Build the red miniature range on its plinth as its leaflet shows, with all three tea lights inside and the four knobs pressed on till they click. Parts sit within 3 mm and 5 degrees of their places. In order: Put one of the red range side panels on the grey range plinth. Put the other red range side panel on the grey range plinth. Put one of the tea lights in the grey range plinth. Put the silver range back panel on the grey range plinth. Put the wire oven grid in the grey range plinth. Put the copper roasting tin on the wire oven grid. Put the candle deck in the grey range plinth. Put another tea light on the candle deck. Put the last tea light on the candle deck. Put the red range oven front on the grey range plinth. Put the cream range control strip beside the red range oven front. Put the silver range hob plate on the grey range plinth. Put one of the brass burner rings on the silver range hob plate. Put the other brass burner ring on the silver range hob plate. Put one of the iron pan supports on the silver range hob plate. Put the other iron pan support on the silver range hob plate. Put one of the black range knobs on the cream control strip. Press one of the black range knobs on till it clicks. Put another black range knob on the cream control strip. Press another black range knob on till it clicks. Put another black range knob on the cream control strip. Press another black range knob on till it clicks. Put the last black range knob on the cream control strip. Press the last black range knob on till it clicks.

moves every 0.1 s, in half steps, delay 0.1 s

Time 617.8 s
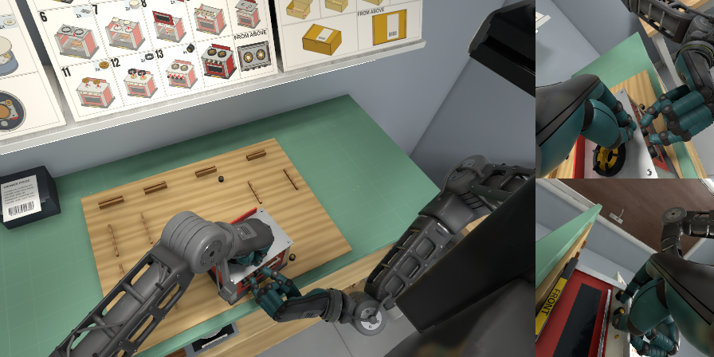C552 R512672319429496570432479430010t515529624i516564625m507544570r490540563e622634357 L508663324504600503423505437000t515459623i523452625m506451624r490458558e437624235

Rm500500502
Rm500500502
Li500501499
Rm500500502 Lt500494499
R506500499
R516498485 Li499501499
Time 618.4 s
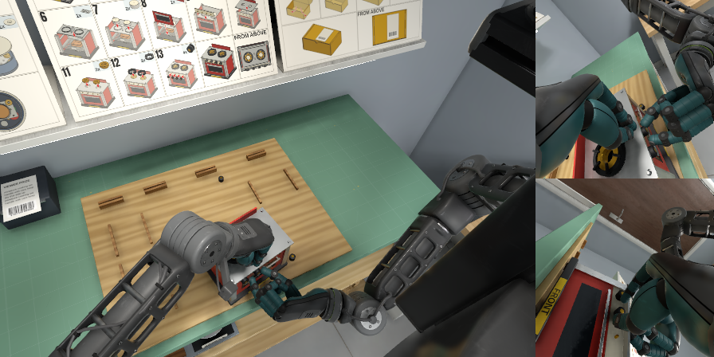C552 R512671319429496570432479430010t515529624i515564625m507544574r490540566e622634357 L508663324504600503423505437000t515458623i524452625m506451624r490458558e437624235

R532496474499500502500t500498500i500502500
R545484479498496513500 Lt500494499
R553470499495494524500
R562464528487492525500e538464523
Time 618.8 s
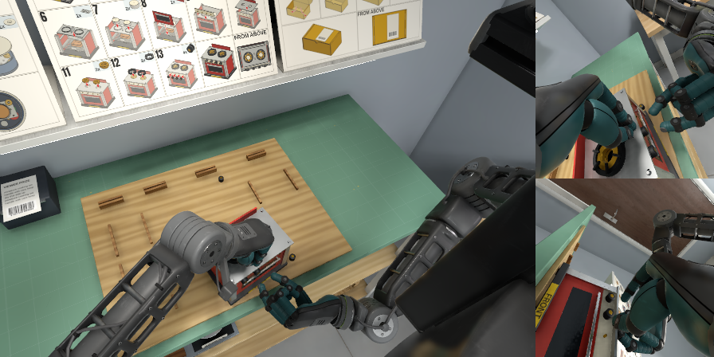C552 R519668316428491569436472429013t515527624i515566625m507544574r490540566e626633356 L508663324504600503423505437000t515458623i523452625m506451625r490458558e437624235

R568470550479492519500e549448528 Lt500495498i500501499
R563482566470494508500e556440526 Li500501499
R555498570465496497500e557438520 Li500501499
R546506573463498490500 Li500500499
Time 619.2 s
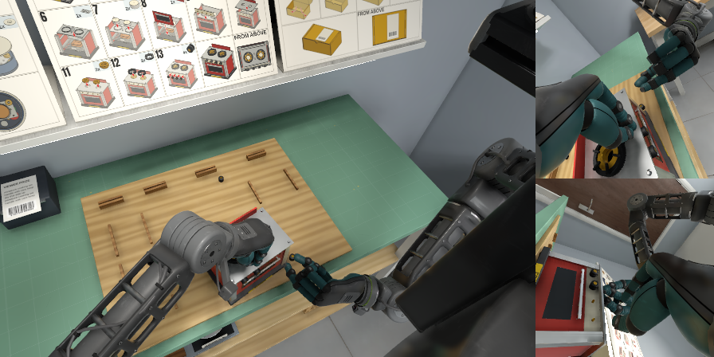C552 R530664326425497566441456432013t515527624i515566625m507544574r490540566e635624361 L508663324504600503423505437000t515458623i524452625m506451625r490458558e437624235

R540510574463498486500e561442505
R533512571463500486500e561450495
R524512569463502486500 Lt500495499
R508512568463506486500 Li499501499
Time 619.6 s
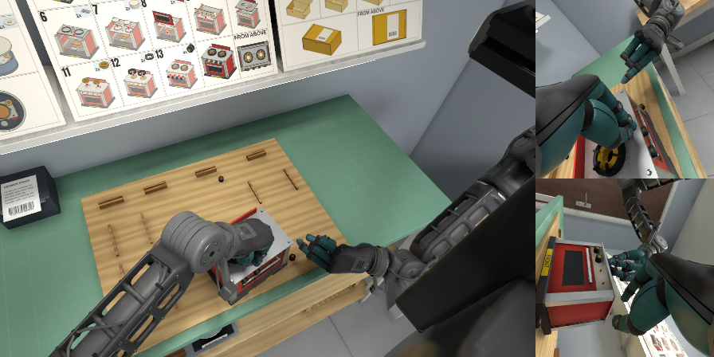C552 R538668342426525562436444447013t515527624i515566625m507544574r490540566e649610362 L508663324504600503423505437000t515458623i524452625m506451624r490458558e437624235

R493510567465508484500 Lt500494499
R478510561465512484500
R468508558466514485500
R456508554468516486500
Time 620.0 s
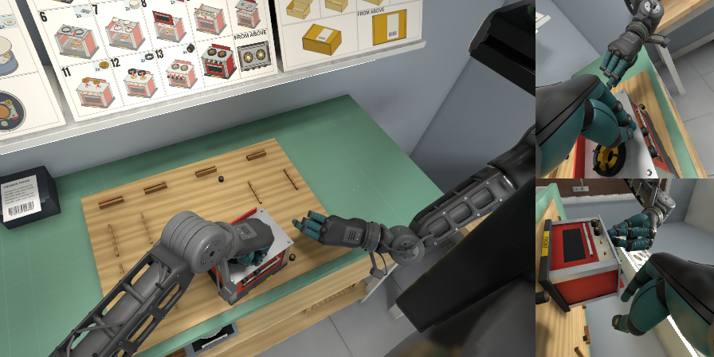C552 R533671355434547559427441466013t515527624i515566625m507544574r490540566e650606363 L508663324504600503423505437000t515458623i523452625m506451625r490458558e437624235

R448508554469518485500e465502521
R444508553469520485500e454502526
R444506553469520485500e450500525
R444508553469520485500e447498525
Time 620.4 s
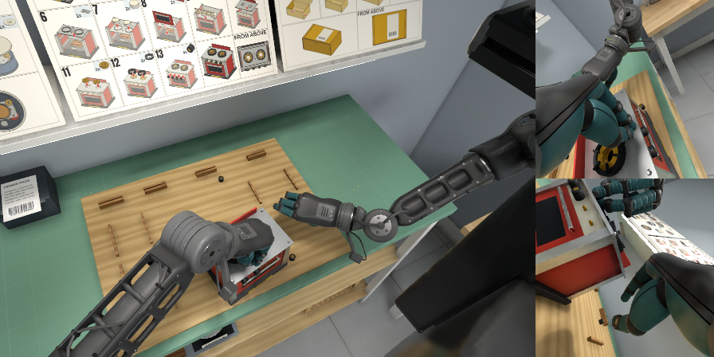C552 R522673366448566554418444490013t515527624i515566625m507544574r490540566e641606368 L508663324504600503423505437000t515458623i523452625m506451625r490458558e437624235

R444508553469520485500e440496525 Li500501499
R442508552469520485500e436490527 Lt500495498
R444508553469520485500
R443510555469520485500 Li500500499
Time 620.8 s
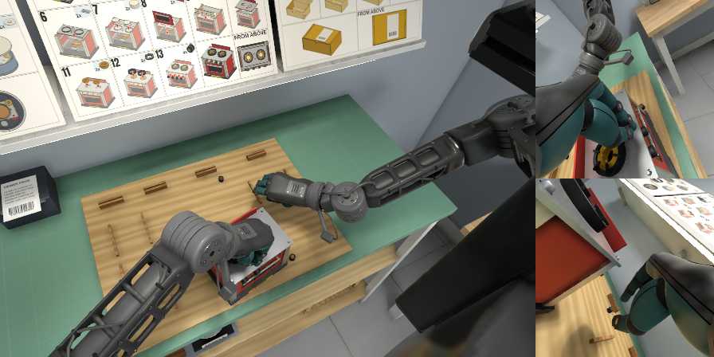C552 R510675376462582544413453513013t515527624i515566625m507544574r490540566e629605373 L508663324504600503423505437000t515458623i523452625m506451624r490458558e437624235

R443510555467520484500 Lt500495499
R443508555467520484500e417468521
R444510553469520485500e415464518 Li500501499
R444510556469520485500
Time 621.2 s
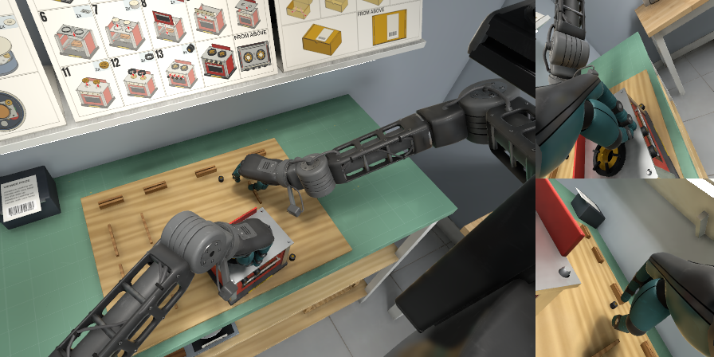C552 R498678387477593528412467534013t515527624i515566625m507544574r490540566e612599377 L508663324504600503423505437000t515458623i524452625m506451624r490458558e437624235

R446512554469520485500 Lt500494499i499502499
R446510554469520485500 Li499501499
R450514548473518486500
R462520534481512491500
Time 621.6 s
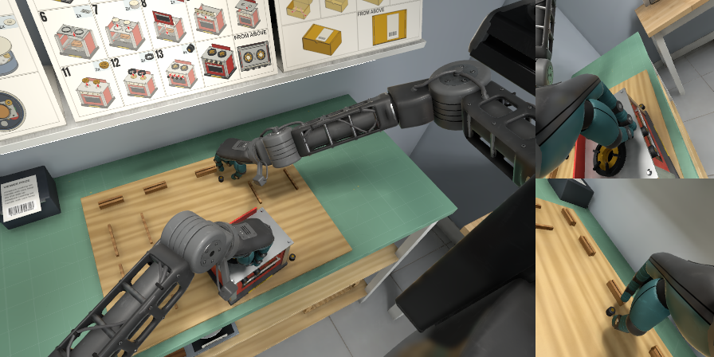C552 R487680397489599510415486551013t515527624i515566625m507544574r490540566e594593377 L508663324504600503423505437000t515458623i523452625m506451625r490458558e437624235

R481528519489506495500
R497522508
R500510503498502499500e490498497 Li500501499
Lt500495498
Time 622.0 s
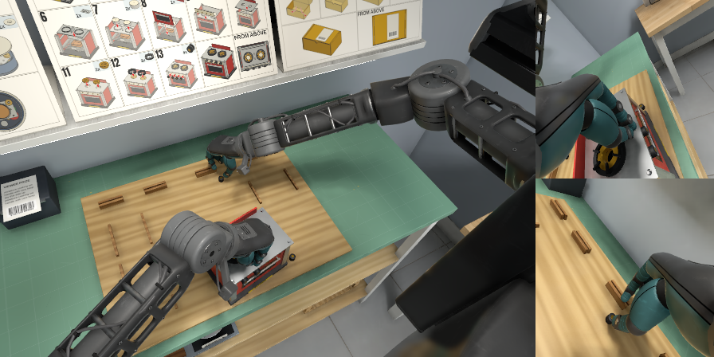C552 R484684400492600505416490554013t515527624i515566625m507544574r490540566e588593376 L508663324504600503423505437000t515458623i524452625m506451625r490458558e437624235

Li500500499
Lt499496498
Lt500495499
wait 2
R507498500497494500500 Li499501499
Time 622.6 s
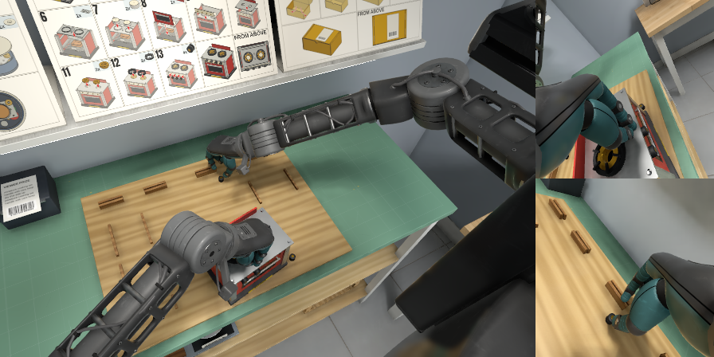C552 R484684400492600505417490554013t515527624i515566625m507544574r490540566e587593376 L508663324504600503423505437000t515458623i524452625m506451624r490458558e437624235

R509496501493488502500 Lt500494499
R511494505489482505500
R510492507485478507500
R509492504485478507500e496472502
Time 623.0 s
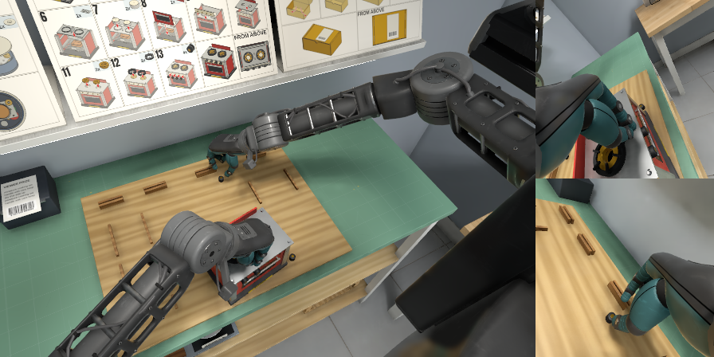C552 R486683400489599497411492545013t515527624i515566625m507544574r490540566e587588377 L508663324504600503423505437000t515458623i523452625m506451625r490458558e437624235

R505492506491482506500e504492501
R508498503492486504500e518526503
R505502504492486504500e526540499 Lt500495498i500501499
R504514501493490502500
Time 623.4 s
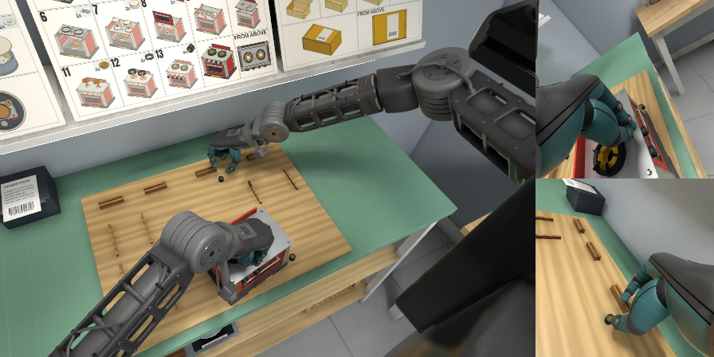C552 R486682401487599489407491535013t515527624i515566625m507544574r490540566e590591377 L508663324504600503423505437000t515458623i523452625m506451625r490458558e437624235

R502516497496492502500 Li500501499
R504514498 Li500500499
hold
Lt500495499
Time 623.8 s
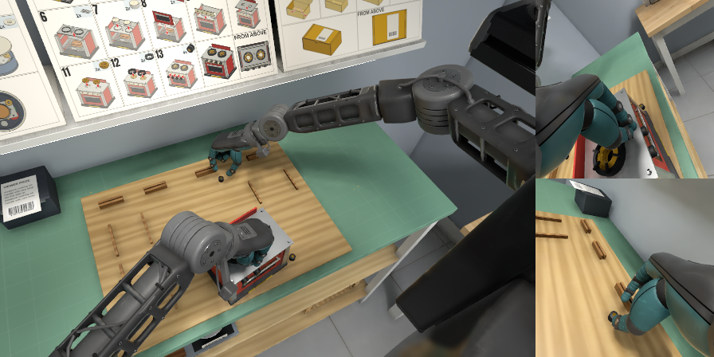C552 R486684400486598487406491532013t515527624i515566625m507544574r490540566e591596376 L508663324504600503423505437000t515458623i524452625m506451624r490458558e437624235

R503500500
R503500500 Li499501499
Lt500494499
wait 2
R503498500503496500500
R502496497508488499500
R501496496512480497500
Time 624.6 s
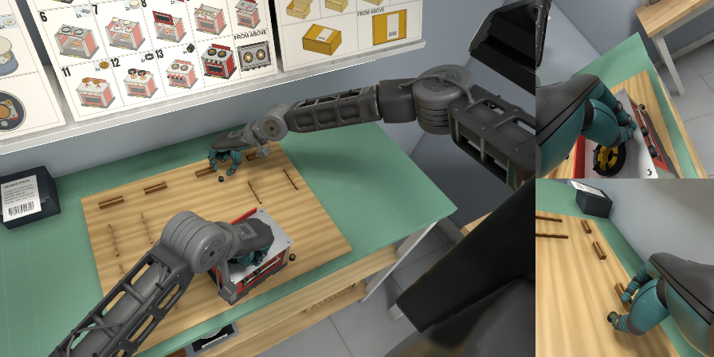C552 R486684400487598489405490528013t515527624i515566625m507544574r490540566e591596376 L508663324504600503423505437000t515458623i523451625m506451625r490458558e437624235

R501494496516476495500
R501494496518474496500
R502498494518474496500 Lt500495499i500501499
R502512494512482497500
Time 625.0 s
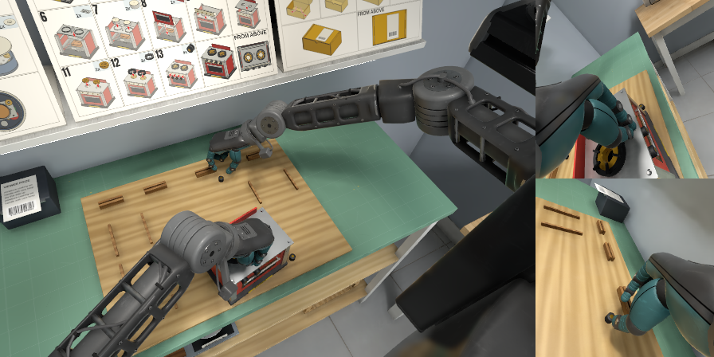C552 R486683400491600499401491510013t515527624i515566625m507544574r490540566e591597376 L508663324504600503423505437000t515458623i523452625m506451625r490458558e437624235

R500518497507490498500
R501516498 Lt500495498i500500499
Lt499496498
R504502501 Lm500501499
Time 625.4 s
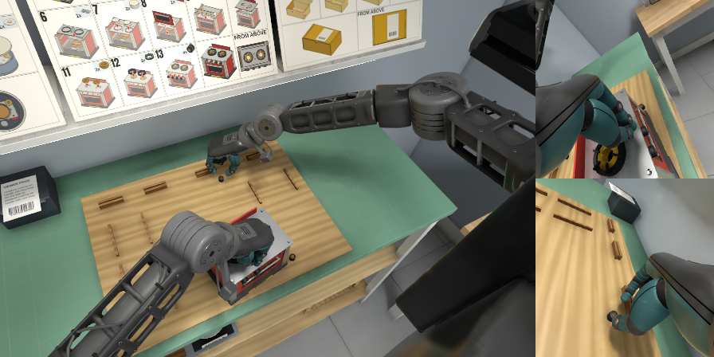C552 R485685399492600502400492505013t515527624i515566625m507544574r490540566e590599375 L508663324504600503423505437000t515458623i524452625m506451624r490458558e437624235

hold
Lt500495499
hold
Lm500502499
Li499501499
R503504500 Lt500494499i499502499
R503514500
R500524500
R500526500
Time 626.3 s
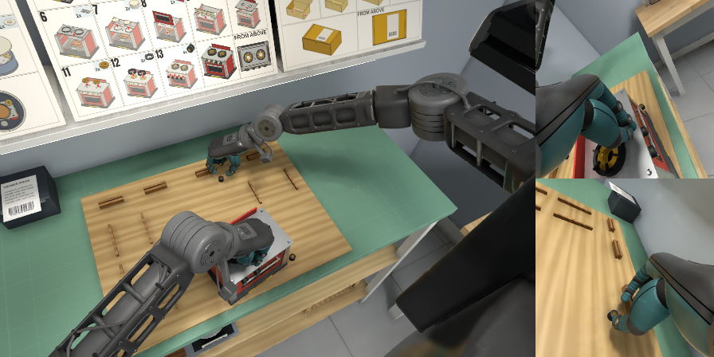C552 R485687399492600501400492505013t515527624i515566625m507544574r490540566e589601374 L508663324504600503423505437000t515458623i523452625m506451624r490458558e437624235

R500522500502500501500
R504522501
R504520501 Lt500495499i500501499
hold
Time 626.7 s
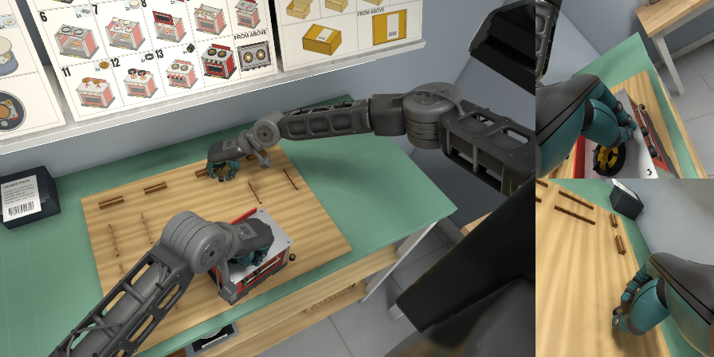C552 R485692399491600502400491505013t515527624i515566625m507544574r490540566e588605373 L508663324504600503423505437000t515458623i523452625m506451624r490458558e437624235

R502504501 Li500500499
Rt499505500i500495500 Lt499496499
Lm499502500
Rt499506500i500495500
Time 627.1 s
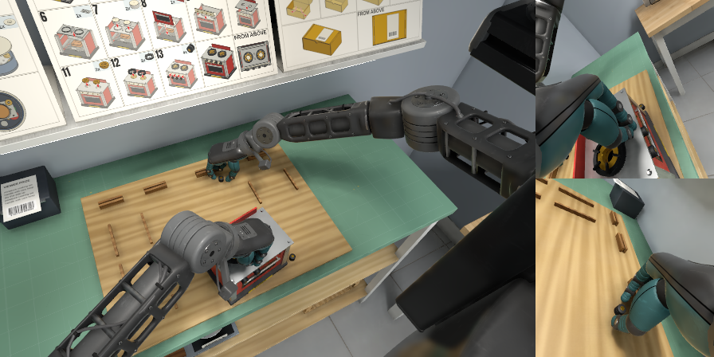C552 R485692400491600502401491505011t516528625i515564626m507544574r490540566e588605373 L508663324504600503423505437000t515458623i524452625m506451624r490458558e437624235

Rt500505500i501495500 Lt499496498i500499499
Rt500505500i501495500
Rt500506500i501494500 Lt500495499i500500499
Rt500504499i500497499
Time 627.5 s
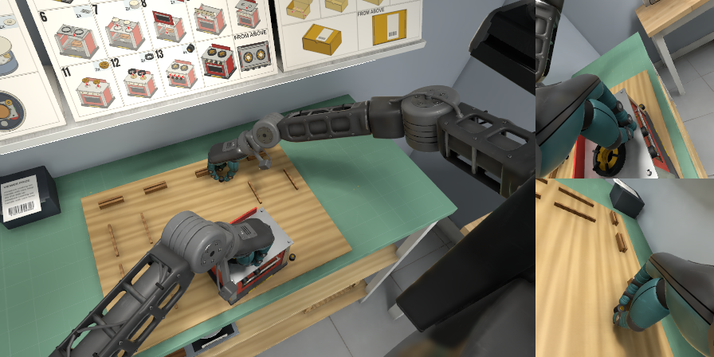C552 R485692400491600502401491505005t515532625i516559626m507544574r490540566e588605373 L508663324504600503423505437000t515459623i524452625m505452624r490458558e437624235

Rt500507497i500494497m500500498r500501498
Rm500500497r500500497
Rt500509498i501493498m500500497r500500497 Lt500494499i499501499
Rm500500497r500500497 Lm501502499
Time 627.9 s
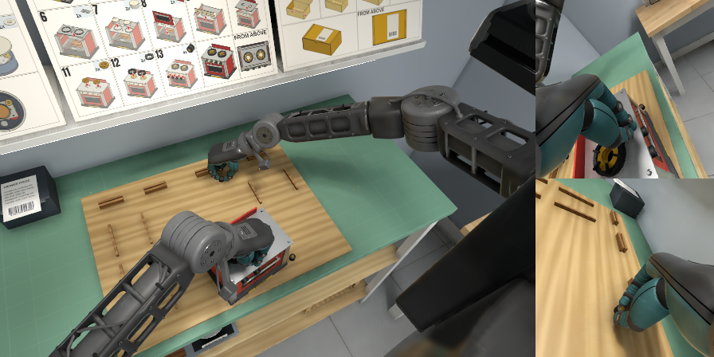C552 R485692400491600502400491505004t515532624i516558625m507544572r490540563e588605373 L508663324504600503423505437000t515458623i524452625m505451625r490458558e437624235

R502500497m500500497r500500497
R504496498
R503490500t501508498m500500497r500501498
R503486500
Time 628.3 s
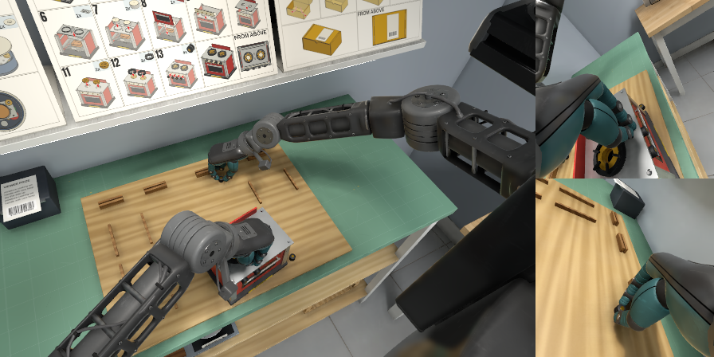C552 R485692399491600502400491505003t515533625i516558626m507544569r490540560e588605373 L508663324504600503423505437000t515458623i523452625m507451625r490458558e437624235

R503490500
hold
hold
hold
R507486498501500498500
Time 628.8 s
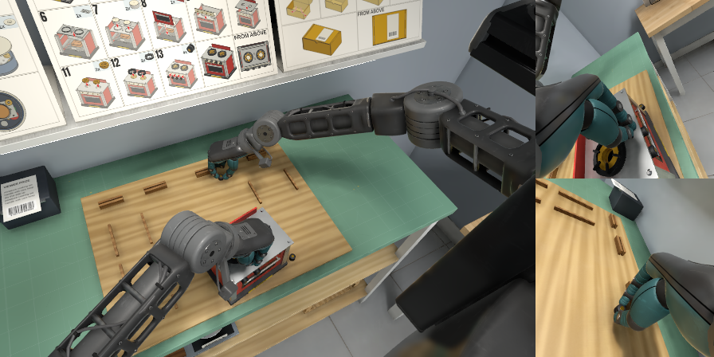C552 R485690399491600502401491505003t515533625i516558626m507544567r490541559e589603373 L508663324504600503423505437000t515458623i523452625m507451625r490458558e437624235

R512472494504500501500
R518472489509502501500e513444519
R524486480510502500500e510442517
R527492477512502501500e508446513
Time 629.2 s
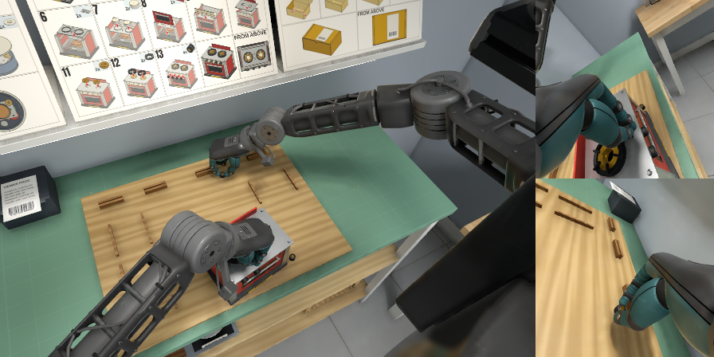C552 R487686398491599506401490505003t515533625i516558626m507544567r490541559e591594377 L508663324504600503423505437000t515458623i523451625m507451625r490458558e437624235

R529494477512502501500
R528494471510502503500
R534494468513502502500
R540490465518504503500e588566495
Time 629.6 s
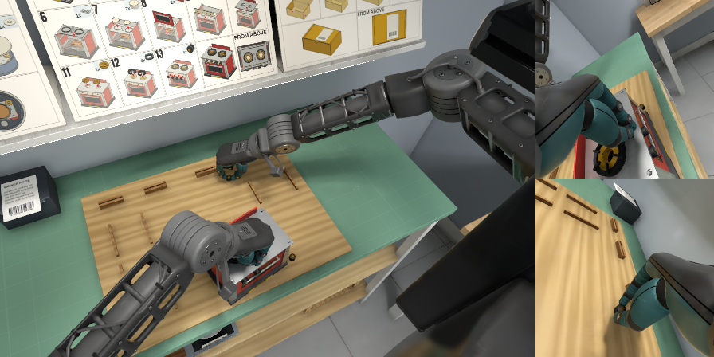C552 R492684393489598515401488506003t515533625i516558626m507544567r490541559e600593378 L508663324504600503423505437000t515458623i523451625m507451625r490458558e437624235

R544486467522504504500e589572486
R551486461526506504500
R562482449532506506500
R571482440537508507500
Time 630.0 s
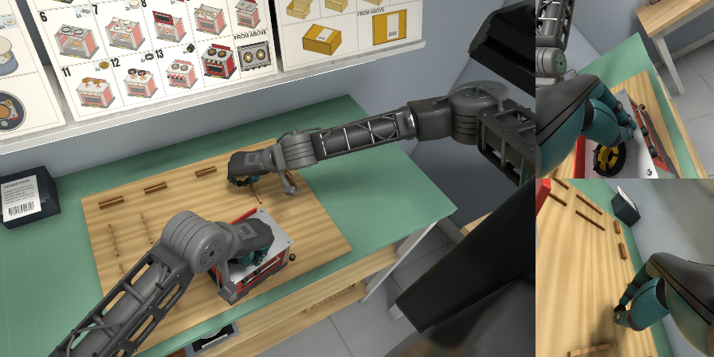C552 R501681386487594531402484507003t515533625i516558626m507544567r490541559e618607374 L508663324504600503423505437000t515458623i523451625m507451625r490458558e437624235

R573480437540508507500
R572480436540508507500e561534470
R572482436540508507500e553528472
R573484437540508507500e546526471
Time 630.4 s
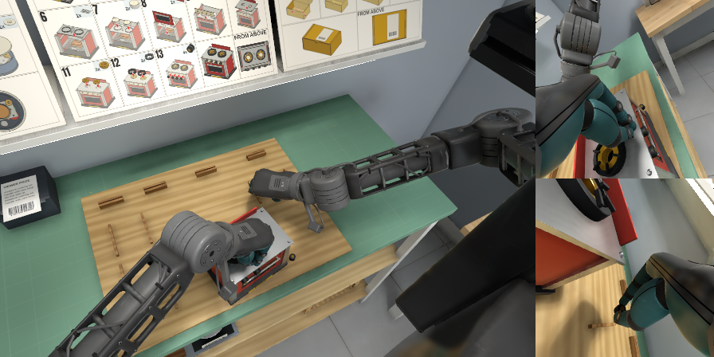C552 R515675374484581556403476508003t515533625i516558626m507544567r490541559e631614368 L508663324504600503423505437000t515458623i523451625m507451625r490458558e437624235

R572484439539506508500e541526471
R572484436538506506500e534526470
R572484431538504506500e530528470
R569482422538500503500e526524472
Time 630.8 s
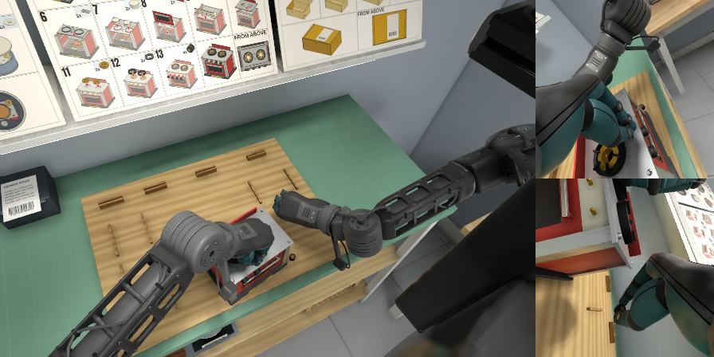C552 R529670362483563576405469505003t515533625i516558626m507544567r490541559e639619362 L508663324504600503423505437000t515458623i523451625m507451625r490458558e437624235

R567482415538492498500e524522473
R557478408535484493500e522514477
R547480405531478488500e519510481
R532484409528474488500e511510485
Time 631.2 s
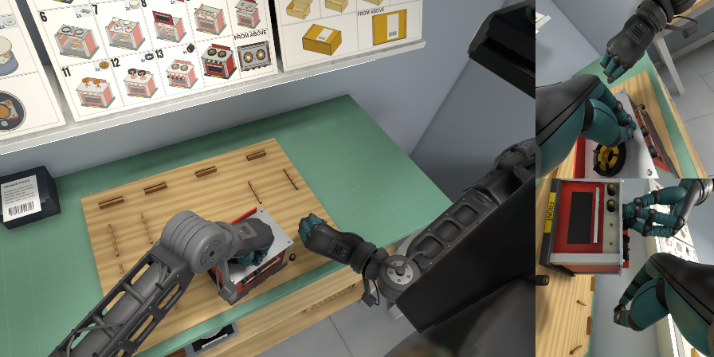C552 R541665345478543588405470491003t515533625i516558626m507544567r490541559e645622357 L508663324504600503423505437000t515458623i523451625m507451625r490458558e437624235

R519490417525470489500e504510491
R500500428524470495500t502508498e494514495
R485510442523470499500e481516499
R467522454524470505500
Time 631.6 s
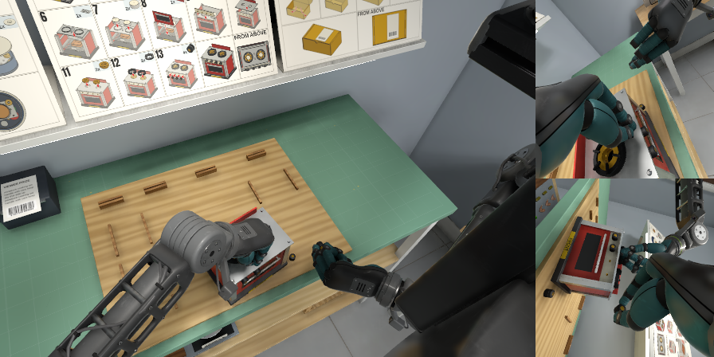C552 R542663329462528588408478467003t515533625i516558626m507544567r490541559e643624356 L508663324504600503423505437000t515458623i523451625m507451625r490458558e437624235

R456528465525470510500
R447536474523472512500
R443538480522472514500
R445534487519476514500e444518509
